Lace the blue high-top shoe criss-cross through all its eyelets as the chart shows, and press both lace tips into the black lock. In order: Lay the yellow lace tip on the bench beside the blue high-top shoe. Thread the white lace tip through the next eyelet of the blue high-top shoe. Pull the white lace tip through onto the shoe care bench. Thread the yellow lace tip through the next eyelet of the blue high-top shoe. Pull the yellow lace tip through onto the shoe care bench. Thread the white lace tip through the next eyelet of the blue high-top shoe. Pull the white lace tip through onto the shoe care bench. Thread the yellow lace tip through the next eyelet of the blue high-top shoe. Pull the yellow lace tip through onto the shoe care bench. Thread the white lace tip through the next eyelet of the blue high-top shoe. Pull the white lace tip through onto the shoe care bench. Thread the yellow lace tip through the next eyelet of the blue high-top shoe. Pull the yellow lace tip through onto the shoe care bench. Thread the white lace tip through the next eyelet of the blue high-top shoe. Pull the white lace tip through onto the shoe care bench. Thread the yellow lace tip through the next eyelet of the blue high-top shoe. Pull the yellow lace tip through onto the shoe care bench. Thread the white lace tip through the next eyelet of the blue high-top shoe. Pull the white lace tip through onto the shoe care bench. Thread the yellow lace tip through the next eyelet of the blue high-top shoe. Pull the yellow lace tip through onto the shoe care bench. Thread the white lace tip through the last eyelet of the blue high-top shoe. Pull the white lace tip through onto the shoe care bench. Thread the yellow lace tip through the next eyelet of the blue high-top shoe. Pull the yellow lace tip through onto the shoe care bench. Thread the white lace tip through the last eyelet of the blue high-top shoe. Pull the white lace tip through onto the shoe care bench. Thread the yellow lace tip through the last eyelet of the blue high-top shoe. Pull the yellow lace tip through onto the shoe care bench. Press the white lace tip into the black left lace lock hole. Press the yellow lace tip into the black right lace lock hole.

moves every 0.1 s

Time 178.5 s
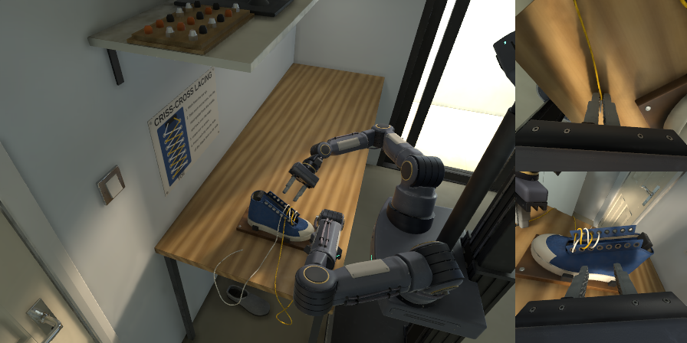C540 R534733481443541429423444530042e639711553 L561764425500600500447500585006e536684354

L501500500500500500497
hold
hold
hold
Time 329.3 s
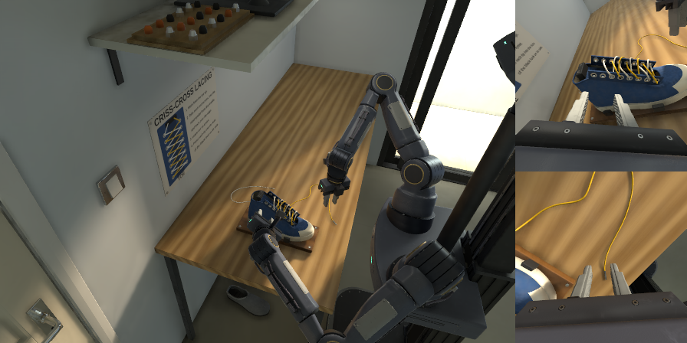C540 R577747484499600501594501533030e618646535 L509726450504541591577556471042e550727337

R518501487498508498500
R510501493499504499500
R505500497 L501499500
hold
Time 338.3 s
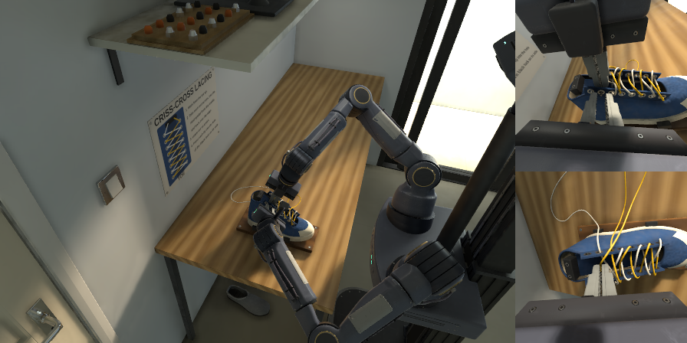C540 R516726466467593513587536466003e588646511 L513726459505542591577556470013e547726342

R500499496
hold
R501499499
L501499500500500500495
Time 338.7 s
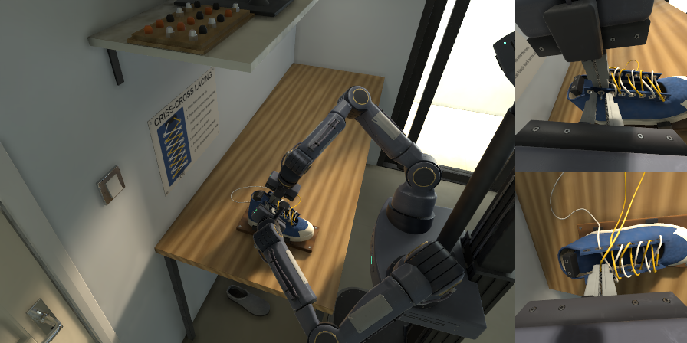C540 R516726465467593513587536466003e588647511 L513726459505542591577556470013e547726342

hold
hold
L501499501500500500497
hold
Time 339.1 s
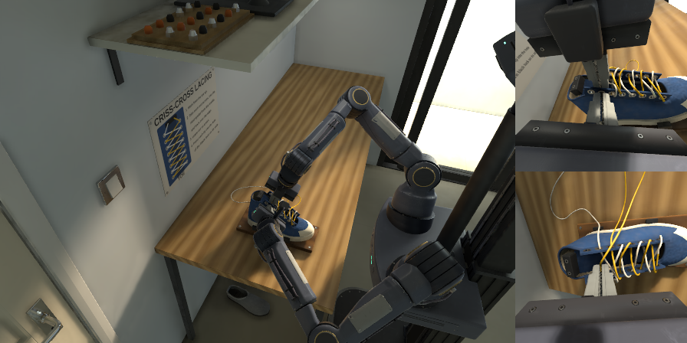C540 R516726465467593513587536466003e588647511 L513726459505542591577556470002e547726342

hold
hold
L502500500500500500497
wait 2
L501499500500500500504
R501499500500500500510
hold
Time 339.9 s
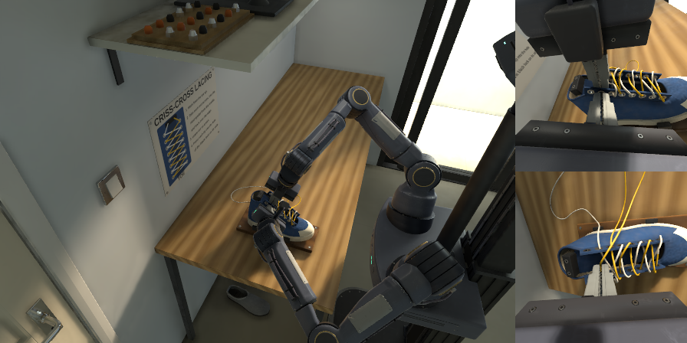C540 R516726465467594513587535466003e588647511 L513726459505542591578556470002e547726342

hold
hold
R501499501
R502499503 L500499498
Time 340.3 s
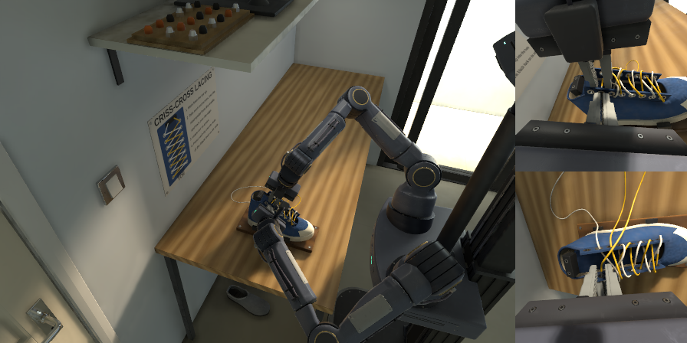C540 R516726465467594513587535466013e588647511 L513726459505542591577555470002e547726342

R504498505 L499499495
R506497508 L497499489
R507496510 L496497484499500500500
R507497510 L494491476496499500500
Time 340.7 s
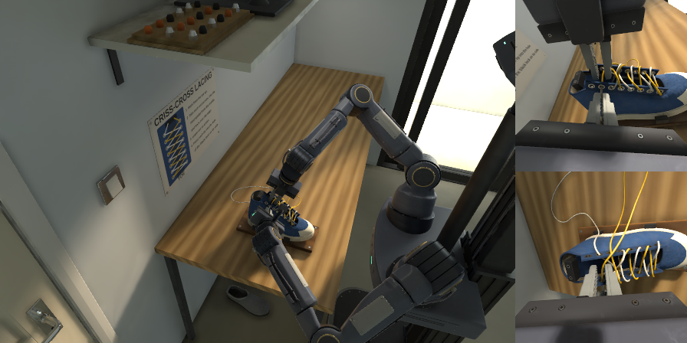C540 R517725468467594513587535466013e590646513 L512726455505542590578555470002e548726339

R505497508 L493485470492498500500e500479483
L492476463488496500500e498466480
R502499502 L493470459485495500500e498455478
L494466456483494500500e499446478
